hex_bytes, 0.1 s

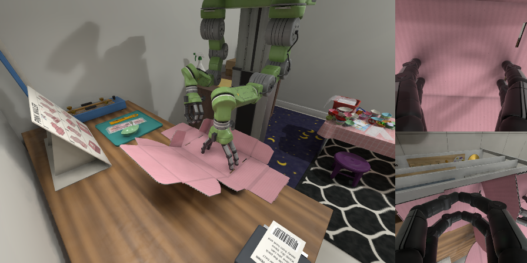R -18 460 815, 9 88 -47, 68 -40 -61, 0, tips 18 -8 142, 18 2 141, -18 6 142, -18 -5 142. L 86 493 576, 0 100 0, 73 0 -68, 126, tips 18 74 147, 18 -74 147, -18 -74 147, -18 74 146. Base. Camera 1287, 0 54 84, 100 1 0

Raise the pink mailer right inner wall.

8707907DA8207267C5FFF7FE7D182780083A84080083D8408007C783F800800800800800800118800800800800800800800800800800800800800800800
